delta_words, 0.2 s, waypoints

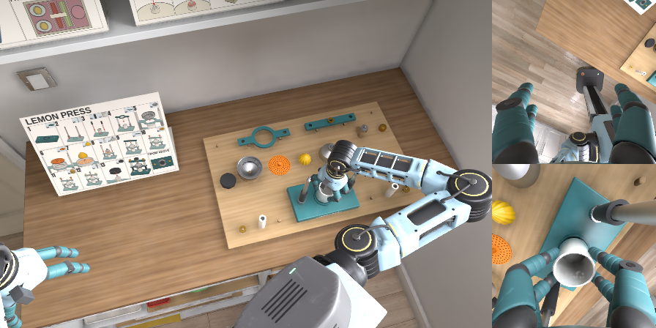R 261 1091 474, 0 100 0, 70 0 -71, 38, tips 19 -27 130, 19 27 131, -19 27 131, -19 -27 130. L -346 660 104, 0 100 0, 72 0 69, 112, tips 19 66 131, 19 -66 131, -19 -66 131, -19 66 131. Base. Camera 2047, 0 89 46, 100 0 0

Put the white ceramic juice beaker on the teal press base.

R down 11 tipaway 0 close 15t500511497i500481494m500482495r500518495 L right 0 B500500500
